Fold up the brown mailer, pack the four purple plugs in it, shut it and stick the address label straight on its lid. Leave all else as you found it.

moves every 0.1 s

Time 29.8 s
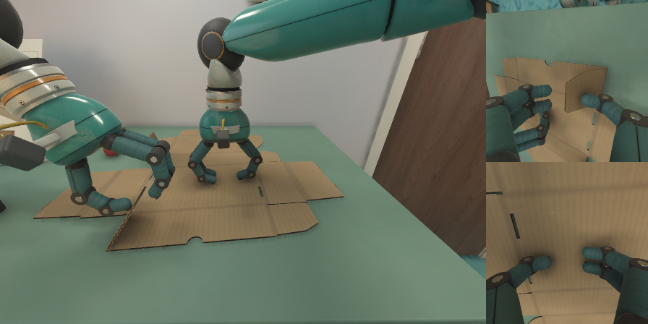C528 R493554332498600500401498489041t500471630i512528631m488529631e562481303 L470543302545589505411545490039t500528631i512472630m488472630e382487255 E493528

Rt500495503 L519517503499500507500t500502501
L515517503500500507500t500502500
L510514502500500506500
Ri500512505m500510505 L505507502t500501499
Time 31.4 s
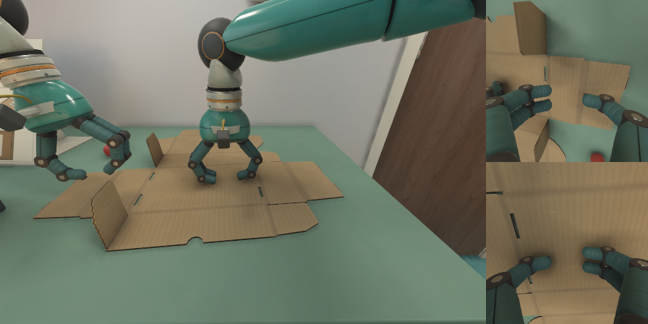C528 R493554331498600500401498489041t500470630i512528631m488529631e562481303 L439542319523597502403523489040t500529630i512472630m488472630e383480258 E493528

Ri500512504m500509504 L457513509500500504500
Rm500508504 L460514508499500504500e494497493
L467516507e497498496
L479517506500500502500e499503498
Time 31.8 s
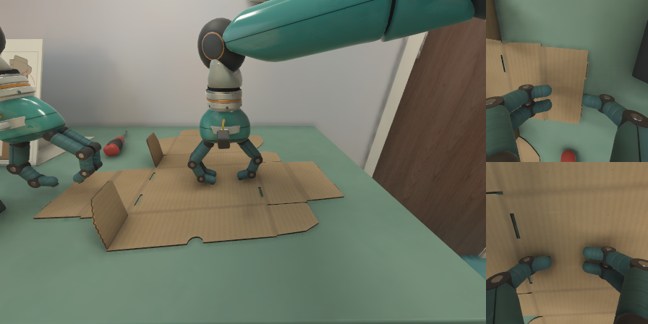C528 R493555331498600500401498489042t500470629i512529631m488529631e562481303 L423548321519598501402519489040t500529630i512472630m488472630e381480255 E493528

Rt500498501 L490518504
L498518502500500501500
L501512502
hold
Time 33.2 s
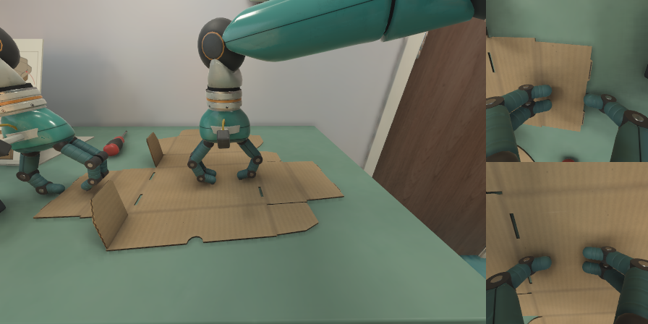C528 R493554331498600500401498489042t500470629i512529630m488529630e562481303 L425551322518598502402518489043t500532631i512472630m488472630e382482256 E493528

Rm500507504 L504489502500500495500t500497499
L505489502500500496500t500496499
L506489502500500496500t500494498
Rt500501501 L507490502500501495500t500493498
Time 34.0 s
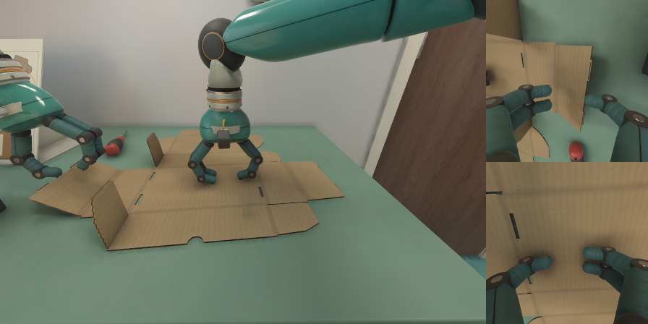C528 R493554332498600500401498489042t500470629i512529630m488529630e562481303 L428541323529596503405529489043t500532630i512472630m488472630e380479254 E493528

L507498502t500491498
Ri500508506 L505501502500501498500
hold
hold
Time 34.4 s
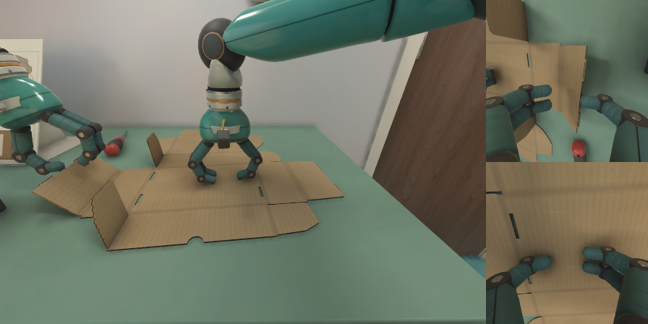C528 R493554332498600500401498489040t500471629i512528631m488528631e562481303 L429540323531595503405531489037t500526627i512472630m488472630e380479254 E493528

Lt500497501
Ri500509505 Lt500498502
Lt500499502
L502500502499500501500t500500502
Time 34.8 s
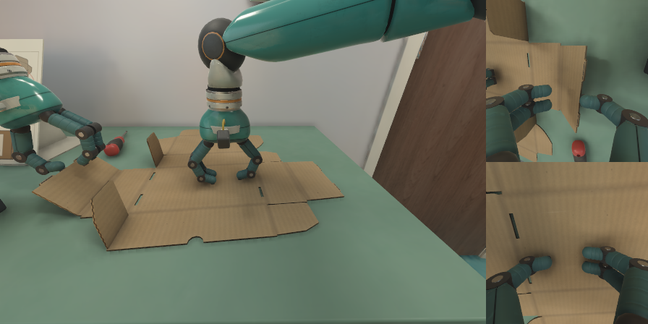C528 R493554332498600500401498489040t500471629i512528631m488528631e562481303 L429540323531595503405531489037t500526628i512472630m488472630e380479254 E493528

R501517499499500497500 L497495502499500503500t500500502
R501516499 L502490502500501505500t500496501i500505500m500505500
R501514499 L513486503500502507500
R502509499500501497500t500499501i500511505m500509504 L530488505499504508500t500497500i500505500m500505500
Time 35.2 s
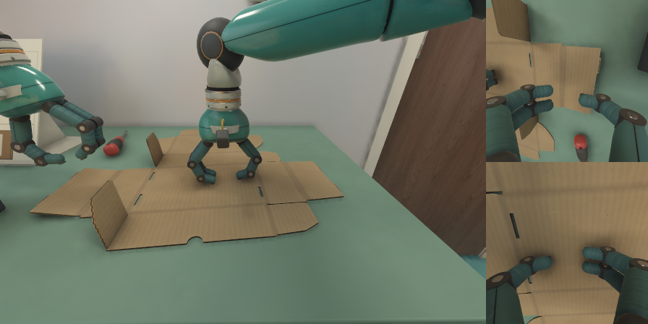C528 R493554331498600500401498488040t500471630i512528631m488528631e562481303 L431536323524597503403524490032t500524630i512475630m488475630e381476256 E493528

R502501500t500498501 L543492507499506508500t500498500i500505500m500505500e525496530
R505493503500500498500t500499500i500509505m500507504 L550497507500508507500e531498532
R509487508501499500500t500500499i500506503m500504502 L551501506500509507500t500503499i500501500m500501500
R518485516502500502500i500497499m500496498 L550508504500510506500t500497498i500504499m500504499
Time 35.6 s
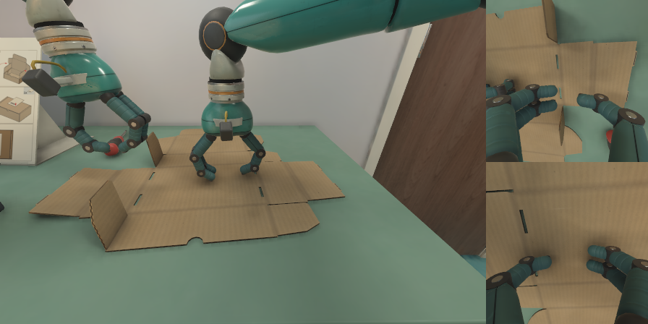C528 R496551333499600501401500489049t500470630i512537636m488535635e564478303 L451534325513599500401513501026t500523630i512479630m488479630e394476270 E493528

R529492523503500504500i500492496m500493497 L548516504500512506500t500499500i500501500m500501500
R535497529504499506500i500492496m500494497 L543523504501513506500t500496499i500503499m500503499
R537499531504499507500i500495497m500496498 L537528503501513506500t500500501i500499501m500499501
R536500530504500506500 L527530501501511504500
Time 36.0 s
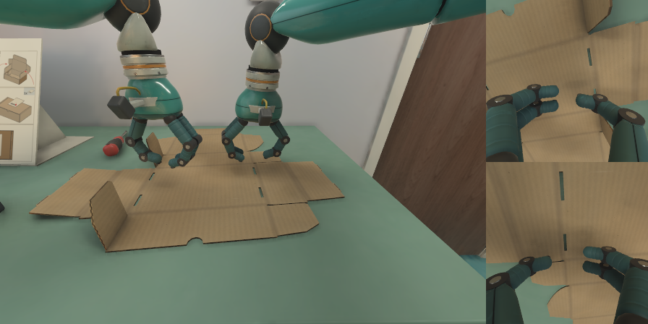C528 R509548345491599507401492488041t500471629i512529631m488529631e577477302 L470543327503600499402503520022t500520629i512481630m488481630e411481280 E493528

R534502528504500506500i500499499 L517528501501507502500
R526506523503499505500e517502496 L509525500501504501500
R517512516502499503500 L503520500
R508515509502500502500 L500516500
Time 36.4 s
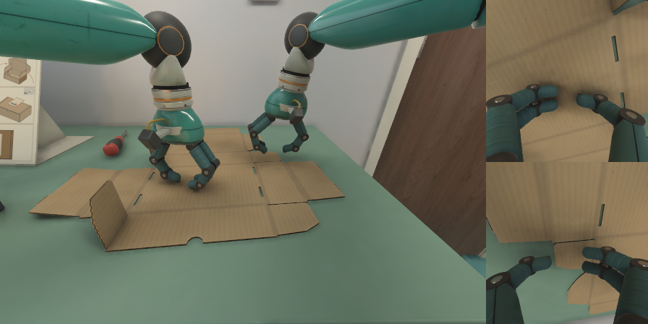C528 R521550356484598511402485486041t500471629i512528631m488528631e585478300 L475553328500600500404500527024t500521630i512480631m488480631e417486281 E493528

R501515504 L499513500e502503500
R498513501 L499515499
R499508501
R500504501
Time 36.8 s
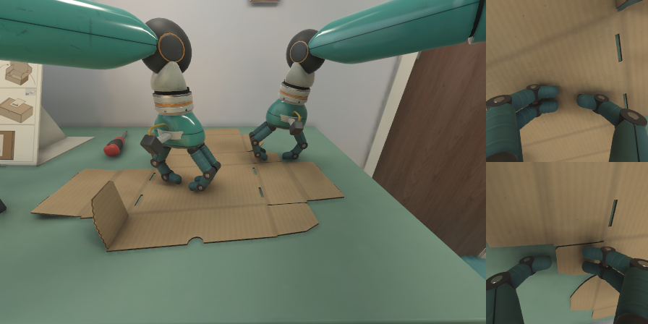C528 R521554357483598512402485486040t500471629i512528631m488528631e585481300 L475554328501600501404501527024t500522628i512481629m488481629e417486282 E493528

Lt500499501i500500501m500500501
R500502501t500500501 Lt500496500i500502501m500502501
R498502501 Lt500494499i500504500m500504500
R496502501 L498515499t500493499i500504500m500504500
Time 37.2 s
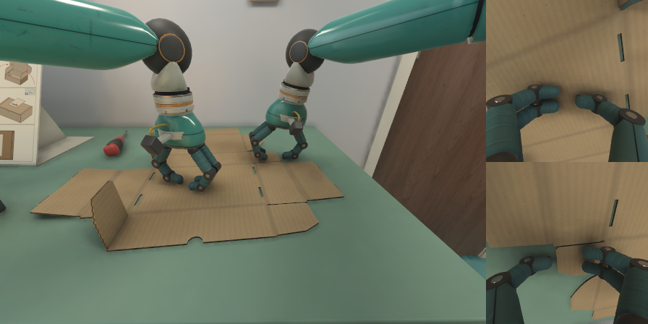C528 R520554357483598512402485487040t500471629i512528631m488528631e584481300 L475554328501600501404501528018t500518626i512483628m488483627e417486282 E493528

R493501500t500499502 L497515500
R492501500 Lt500499502m500501502
R493497500499499502500 Lt500501503i500500503m500499503
R495491501499499506500t500500501 Lt500503503i500499503
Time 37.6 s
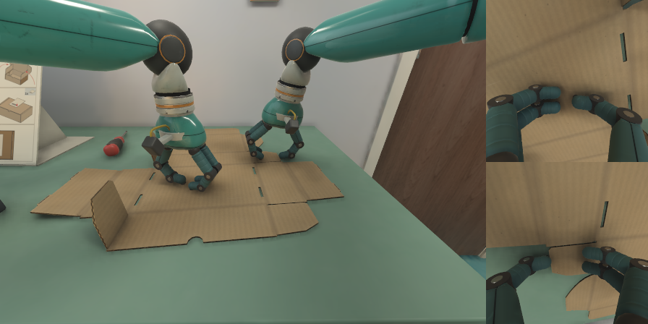C528 R518553356481598512403483486042t500469631i512528631m488528631e583481301 L476554328502600501404501528014t500515625i512484627m488484627e417486282 E493528

R496486501499499510500 Li500498503m500498503
R495484501499499511500t500502499 Lt500504504
R493484501498498510500t500503499 Li500497504m500497504
R491484500498498510500t500505498 Lt500505504
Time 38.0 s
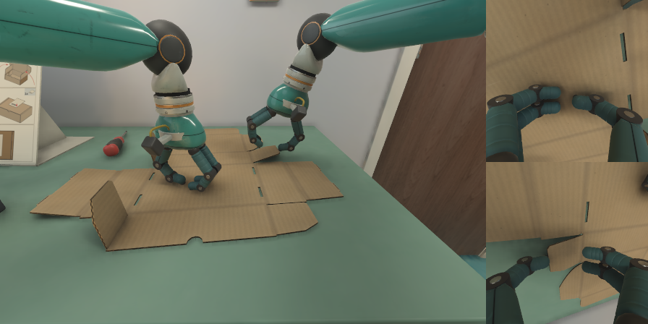C528 R517546356467594509406468484044t500467631i512528631m488528631e588481299 L475554328502600501404501528014t500515625i512484627m488484627e417486282 E493528

R489486500499498511500
R486489499499498511500t500506498
R482492499498499509500t500506499 Lm500496504
R477496498498499507500
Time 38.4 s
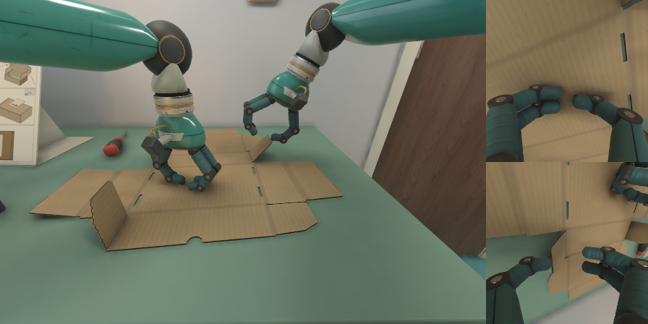C528 R513540356455589508411457484040t500471627i512528631m488528631e591481298 L475554328501600501404501527014t500516625i512484627m488484626e417486282 E493528

R473502497499499505500 Li500496504
R470509497e484504505 Lt500505504
R469515496499500499500t500496506
R471513499500501497500t500495504
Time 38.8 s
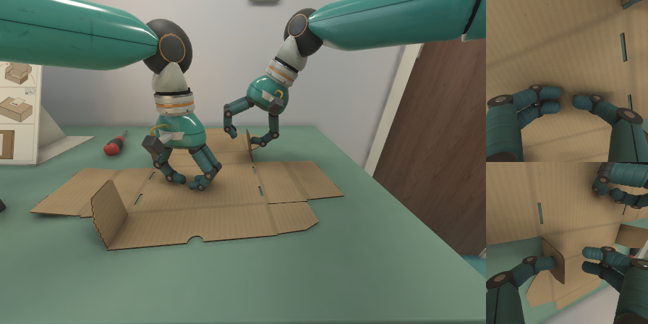C528 R501541354452588507413454483037t500475628i512528631m488528631e584482300 L476554328502600501404502528014t500515625i512484627m488484626e417486282 E493528

R475512499501501496500
R478516499501501494500t500497502
R481518500501501493500t500497501
R483519500501501493500
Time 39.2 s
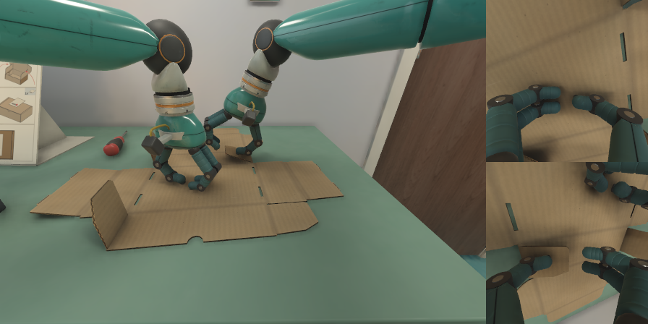C528 R491548353461592509409463484041t500470631i512528631m488528631e573484302 L476554328502600501404501528014t500515625i512484627m488484627e417486282 E493528

R488514501500501494500
R495508501500500497500
Rt500499500
Rt500499500
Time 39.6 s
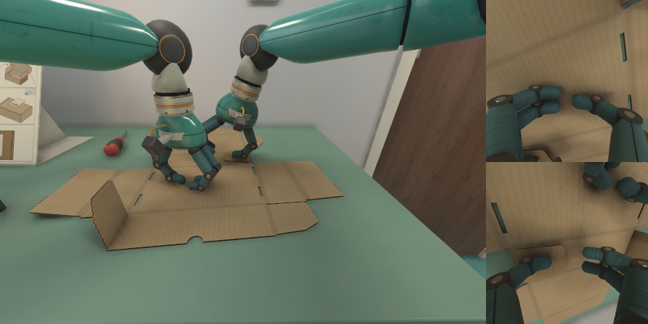C528 R489550353465593509407467484041t500470629i512528631m488528631e568484303 L476554328502600501404501528014t500516625i512484627m488484627e417486282 E493528

R502501501500501497500t500500501
R506496502500501492500t500500501
R510493503501501490500
R513495504501502490500
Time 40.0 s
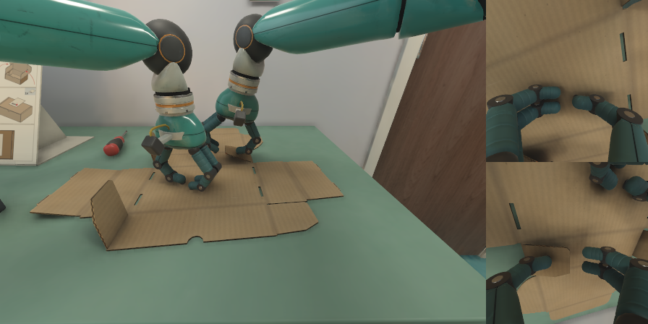C528 R493548353476597511404478485041t500470630i512528631m488528631e566481303 L476554328502600501404501528014t500516625i512484627m488484627e417486282 E493528

R515498503501502491500
R516501503500501493500
R517500503500500495500t500509500i500492500m500491500e506492501
R518497503500500497500t500512500i500488500m500488500
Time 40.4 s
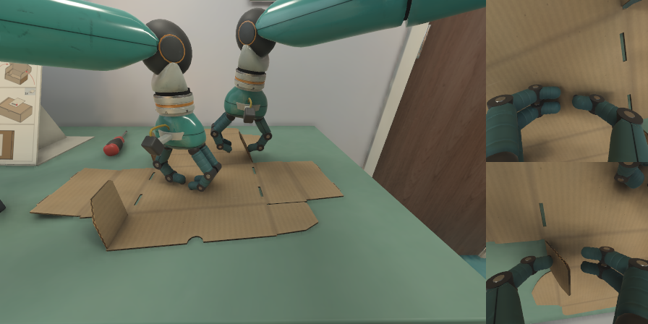C528 R499548354485598512402487487038t500472630i512527631m488526631e567478304 L476554328502600501404501528014t500516625i512484627m488484627e417486282 E493528

R518493503t500511499i500488500m500489500
R519491502499500499500t500507499i500495500m500494500
R516491502t500495499i500500499m500499499
Rt500497499i500498499m500497499
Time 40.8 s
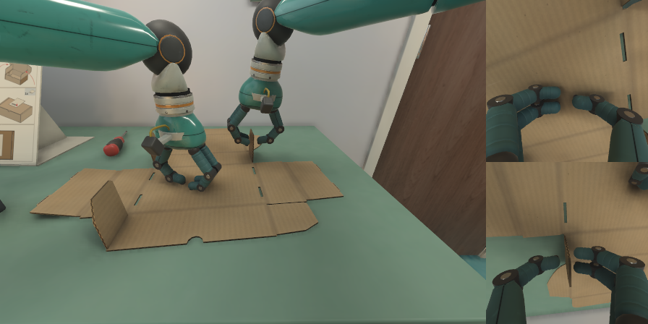C528 R507543355487598512402488487020t500480629i512517630m488516631e574475304 L476554328502600501404501528014t500516625i512484627m488484627e417486282 E493528

Rt500501500i500498500m500499500
Rt500503500i500500501m500500501
R500501502t500503500i500499500m500498500
Rt500503500i500497500m500497500
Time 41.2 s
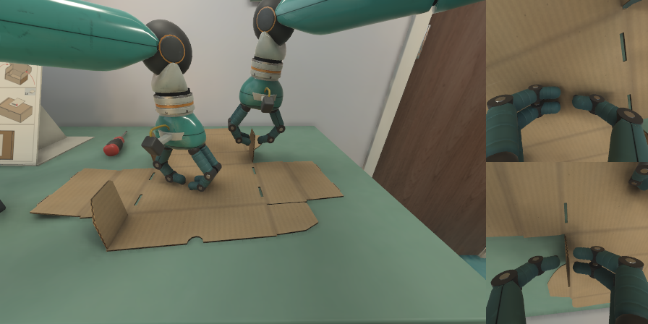C528 R507543355487598512402488487016t500482629i512516630m488515631e574475303 L476554328502600501404501528014t500516625i512484627m488484627e417486282 E493528

Rt500505500i500495500m500495500
Ri500495500m500495500
Rt500504500i500495500m500495500
Rt500504500i500495500m500495500
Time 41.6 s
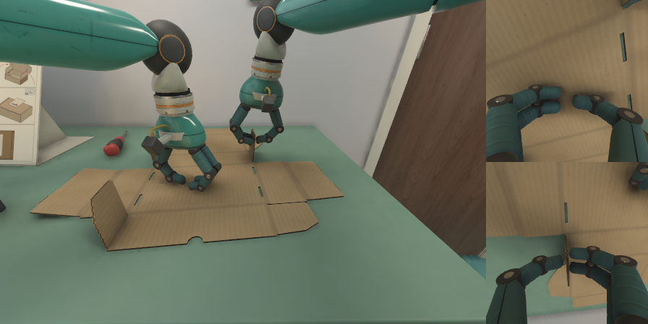C528 R507543355487598512402488487006t500487629i512510630m488509631e574474303 L476554328502600501404501528014t500516625i512484627m488484627e417486282 E493528

Ri500495500m500495500
Rt500504500i500495500m500496500
Rt500499500i500498500m500499500
Rt500502498i500499499m500498498
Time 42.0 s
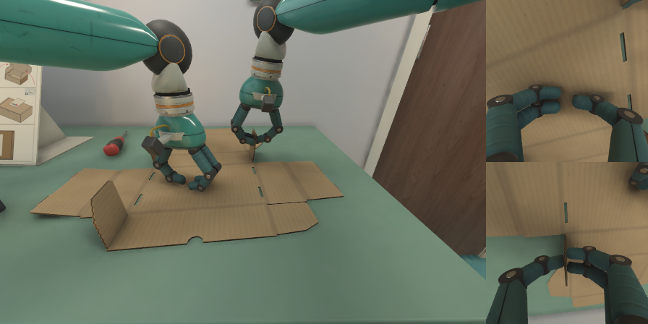C528 R507543355487598512402488487001t500488630i512507631m488506631e574474303 L476554328502600501404501528014t500516625i512484627m488484627e417486282 E493528

Rt500505496i500497497m500496497
Rt500508495i500495496m500494496
Rt500507496i500496497m500495497
Ri500495498m500494497
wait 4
R499502502
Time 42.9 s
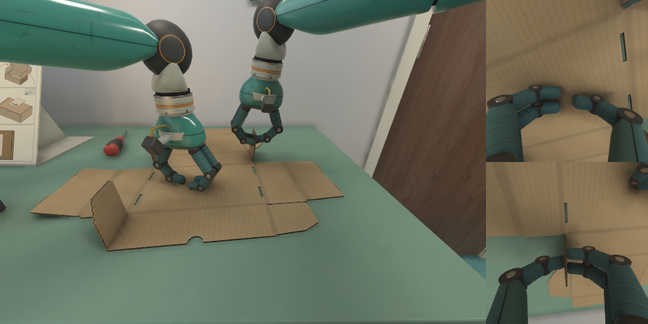C528 R507543355487598512402488487000t500490629i512506630m488505630e574475303 L476554328502600501404501528014t500516625i512484627m488484627e417486282 E493528

hold
hold
R501501494505500501500
R502500486511500501500
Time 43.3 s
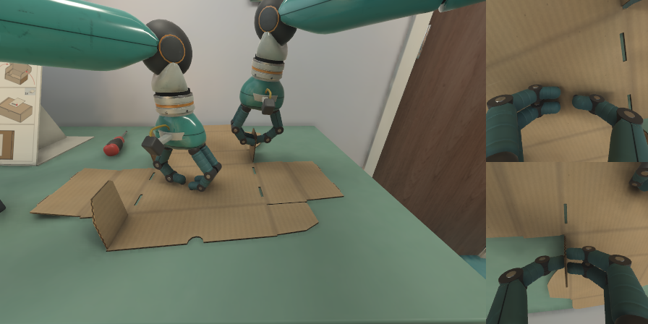C528 R508543353486597518402488486000t500490629i512506630m488505630e577474303 L476554328502600501404502528014t500516625i512484627m488484627e417486281 E493528

R502502481514500501500
R501504479514500501500
R502507478513499501500
R502511478512499501500
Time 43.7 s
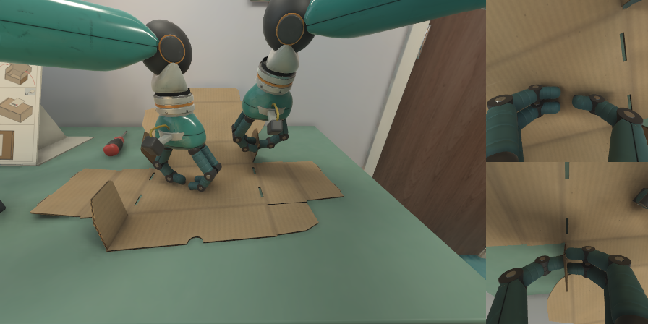C528 R509543346484591539402490483000t500490629i512506630m488505630e587473301 L476554328502600501404502528014t500516625i512484627m488484627e417486282 E493528

R502514479512500502500
R502516482513500501500e510511495
R502518484511500501500
R501518487510500501500
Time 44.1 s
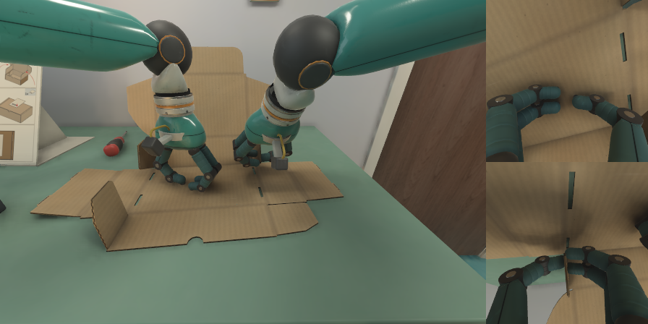C528 R509547340482582553402491481000t500490629i512505630m488506630e591478299 L476554328502600501404502528014t500516625i512484627m488484627e417486281 E493528

R501519489508500501500
R501518492506500501500i500495496
R501513495
R501507497501500500500
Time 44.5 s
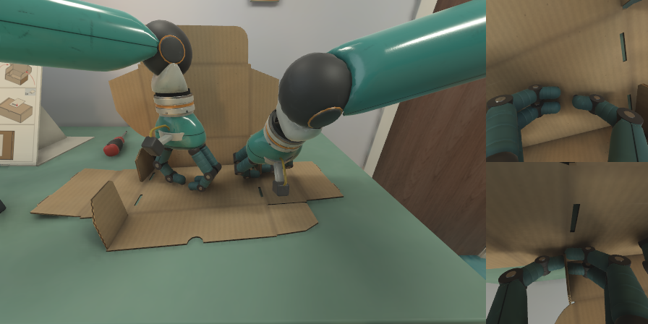C528 R509552337480576562402491480000t500490629i512505630m488506630e592484297 L476554328502600501404501528014t500516625i512484627m488484627e417486282 E493528

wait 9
Rt500505497i500496498m500496499
R501504499t500502499i500499499m500498499
R501503499t500499500i500501500m500501500
R500502500t500498500i500502500m500502500
R500501501t500497500i500503500m500503500
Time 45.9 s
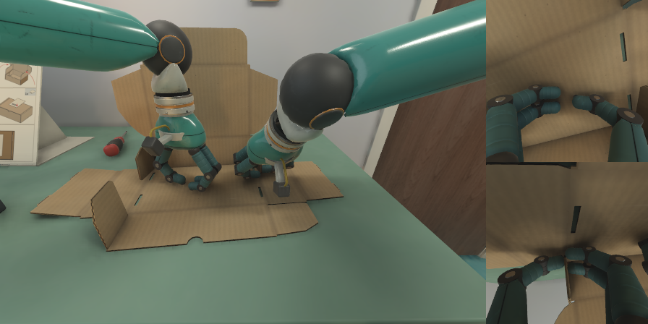C528 R509552337480576562402491480001t500489629i512506630m488507630e592484297 L476554328502600501404501528014t500516625i512484627m488484627e417486282 E493528

Rt500496500i500505500m500504500
Rt500489500i500515500m500513500
Rt500483501i500519500m500519500
Rt500487501i500516501
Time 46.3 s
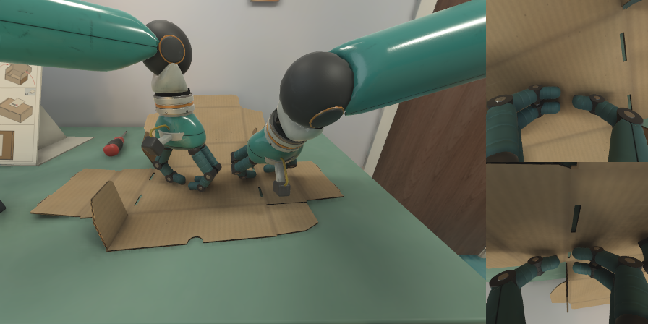C528 R509552337480576562402491480023t500478630i512518630m488518630e592484297 L476554328502600501404501528014t500516625i512484627m488484627e417486282 E493528

hold
R500500500498500500500
R501495496492500499500
R501489492486501498500t500500499
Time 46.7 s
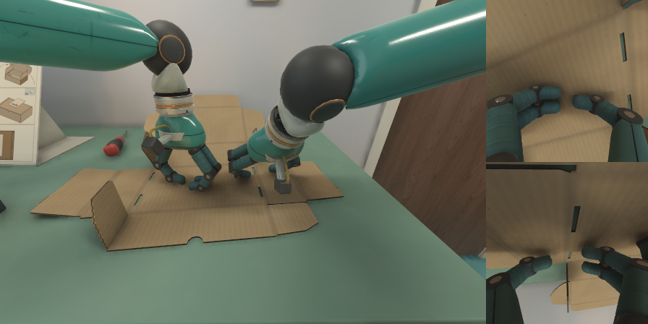C528 R510551336481579558402491480040t500471630i512527631m488528630e592482297 L476554328502600501404501528014t500516625i512484627m488484627e417486282 E493528

R501487490483501497500
R502488490482501497500
R503488490482501498500
R504489488482501499500
